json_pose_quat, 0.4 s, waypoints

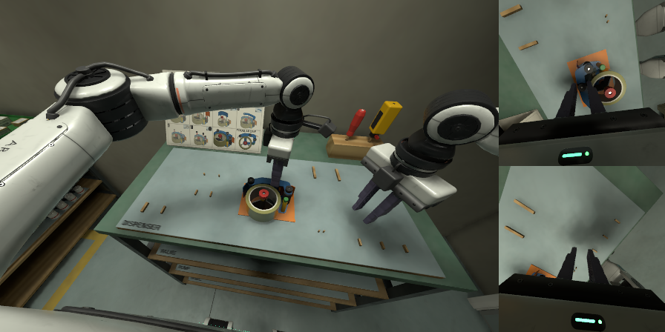R 394 -246 93, 0 0 -100, -91 -42 0, 27. L 478 -27 92, 0 0 -100, -98 19 0, 25. Base. Head 8 45. Camera 150 11 468, 70 9 -71, 13 -99 0
{"right": {"position": [0.394, -0.246, 0.093], "rotation": [0.001, 0.842, -0.540, -0.002], "gripper": 0.027}, "left": {"position": [0.478, -0.027, 0.092], "rotation": [0.001, -0.638, 0.770, -0.002], "gripper": 0.025}, "base": [0.000, 0.000, 0.000], "head": [0.131, 0.793]}

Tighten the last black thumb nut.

{"right": {"position": [0.394, -0.246, 0.092], "rotation": [0.002, 0.839, -0.543, -0.002]}, "left": {"rotation": [0.003, -0.904, 0.427, -0.001]}}
